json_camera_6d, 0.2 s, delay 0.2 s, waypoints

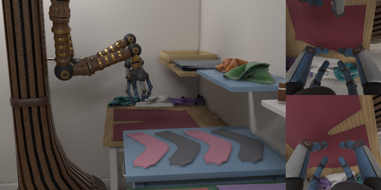R -16 14 1924, 12 97 21, -39 -15 91, 61, tips 0 -40 179, 40 0 179, 0 40 179, -40 0 179. L -36 -80 2111, 17 98 11, -71 20 -68, 50, tips 0 35 179, 34 0 179, 0 -34 179, -35 0 179. Camera 1282, -1 -98 -20
{"right": {"position": [-0.016, 0.014, 1.924], "rotation": [-0.915, 0.189, -0.357, -0.387, -0.154, 0.909], "gripper": 0.061, "thumb": [0.000, -0.040, 0.179], "index": [0.040, 0.000, 0.179], "middle": [0.000, 0.040, 0.179], "ring": [-0.040, 0.000, 0.179]}, "left": {"position": [-0.036, -0.080, 2.111], "rotation": [0.687, -0.041, -0.725, -0.706, 0.196, -0.681], "gripper": 0.050, "thumb": [0.000, 0.035, 0.179], "index": [0.034, 0.000, 0.179], "middle": [0.000, -0.034, 0.179], "ring": [-0.035, 0.000, 0.179]}}

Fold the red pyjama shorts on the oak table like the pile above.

{"right": {"position": [-0.015, 0.014, 1.925], "rotation": [-0.918, 0.186, -0.351, -0.379, -0.148, 0.913], "gripper": 0.061, "thumb": [0.000, -0.040, 0.179], "index": [0.040, 0.000, 0.179], "middle": [0.000, 0.040, 0.179], "ring": [-0.040, 0.000, 0.179]}, "left": {"position": [-0.035, -0.080, 2.110], "rotation": [0.421, 0.044, -0.906, -0.891, 0.204, -0.405], "gripper": 0.051, "thumb": [0.000, 0.035, 0.179], "index": [0.035, 0.000, 0.179], "middle": [0.000, -0.035, 0.179], "ring": [-0.035, 0.000, 0.179]}}
